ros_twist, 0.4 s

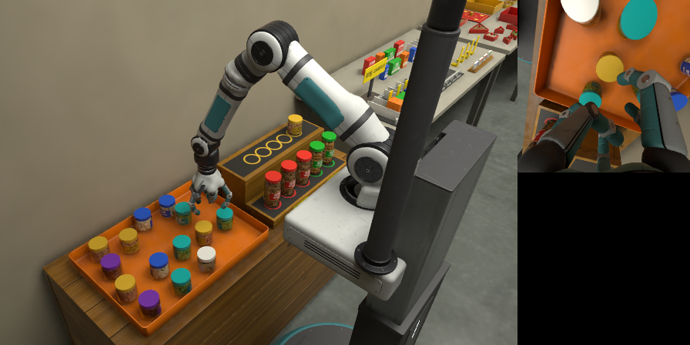R 558 81 149, 0 -1 -100, 89 -47 0, 63, tips 0 28 100, 43 -14 147, 27 37 147, -27 36 147, -43 -14 147. Base. Camera -261 839 1141, 50 -62 -61, -76 -65 4

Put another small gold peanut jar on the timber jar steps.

twist: {linear: {x: -0.007, y: 0.074, z: -0.074}, angular: {x: 0.01, y: 0.00, z: -0.29}}
gripper: {position: 0.063}
thumb: {thumb_x: 0.000, thumb_y: 0.000, thumb_z: 0.000}
index: {index_x: 0.000, index_y: 0.000, index_z: 0.000}
middle: {middle_x: 0.000, middle_y: 0.000, middle_z: 0.000}
ring: {ring_x: 0.000, ring_y: 0.000, ring_z: 0.000}
little: {little_x: 0.000, little_y: 0.000, little_z: 0.000}
cmd_vel: {linear: {x: 0.000, y: 0.000}, angular: {z: 0.000}}
